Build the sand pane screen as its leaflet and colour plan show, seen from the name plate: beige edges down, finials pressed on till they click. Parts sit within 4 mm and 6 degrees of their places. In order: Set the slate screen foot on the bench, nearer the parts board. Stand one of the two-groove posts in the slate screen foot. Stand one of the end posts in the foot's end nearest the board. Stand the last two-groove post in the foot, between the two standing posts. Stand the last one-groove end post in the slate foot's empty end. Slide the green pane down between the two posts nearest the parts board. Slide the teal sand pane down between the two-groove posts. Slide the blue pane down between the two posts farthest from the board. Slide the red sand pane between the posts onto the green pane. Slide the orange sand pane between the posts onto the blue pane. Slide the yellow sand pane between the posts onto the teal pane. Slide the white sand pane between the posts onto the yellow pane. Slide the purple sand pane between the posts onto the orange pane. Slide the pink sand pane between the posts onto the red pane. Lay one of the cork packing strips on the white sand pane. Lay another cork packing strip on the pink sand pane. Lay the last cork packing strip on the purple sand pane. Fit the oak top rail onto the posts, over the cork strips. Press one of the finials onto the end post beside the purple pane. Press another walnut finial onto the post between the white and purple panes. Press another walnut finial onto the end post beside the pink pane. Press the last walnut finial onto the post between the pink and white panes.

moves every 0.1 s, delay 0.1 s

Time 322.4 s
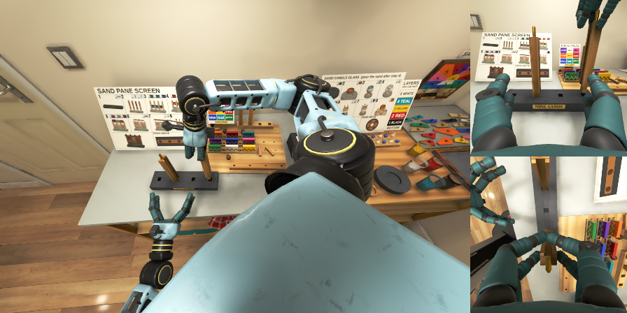C555 R469608328486599501505500600000t519492627i519504625m481518631r481482630e551565344 L445637299502491600600500498112t519566631i519434631m481434631r481566631e430611176 E451555

hold
hold
hold
hold
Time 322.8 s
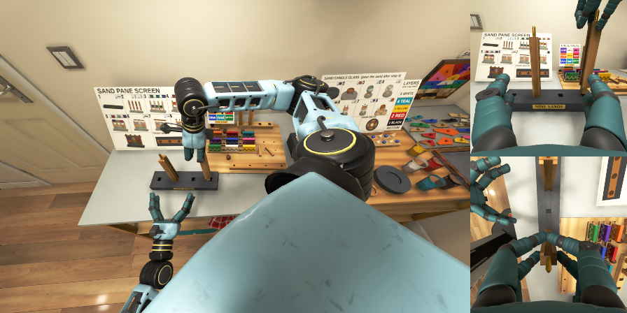C555 R468608327486599500501500600000t519492627i519504625m481518631r481482630e550566344 L445637299502491600600500498112t519566631i519434631m481434631r481566631e430611176 E451555

hold
hold
R501499499
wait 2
R502500499
R503502500
R505504500500499500500
hold
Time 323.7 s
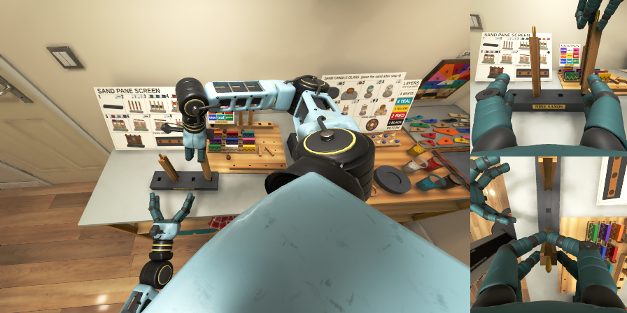C555 R469609327486599500502500600000t519492627i519504625m481518631r481482630e550566344 L445637299502491600600500498112t519566631i519434631m481434631r481566631e430611176 E451555

R503503499
R502502499
R501504499
R501505499
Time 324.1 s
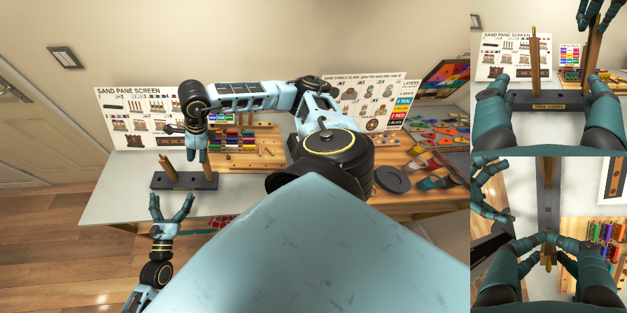C555 R470610327486599500501500600000t519492627i519504625m481518631r481482630e552566343 L445637299502491600600500498112t519566631i519434631m481434631r481566631e430611176 E451555

R500506499
R500506499
R500506499
R500506499
